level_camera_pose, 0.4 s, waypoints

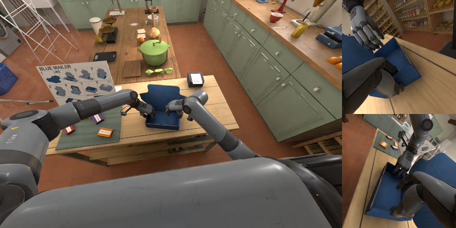R 20 605 360, -1 100 4, -93 -3 38, 52, tips 17 13 124, 27 81 125, 6 81 124, -16 81 121. L -157 679 385, -3 100 0, -100 -3 5, 6, tips 17 -37 122, 25 -58 124, 6 -60 124, -14 -61 121. Head -8 59. Camera 1492, 0 86 52, 100 0 0
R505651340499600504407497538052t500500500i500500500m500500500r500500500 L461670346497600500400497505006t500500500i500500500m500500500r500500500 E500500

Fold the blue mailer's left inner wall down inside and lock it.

R490652333495598520430483569051i500499500r500501500 L461670346497600501400497505000t500494498i500504499m500501500r500501500
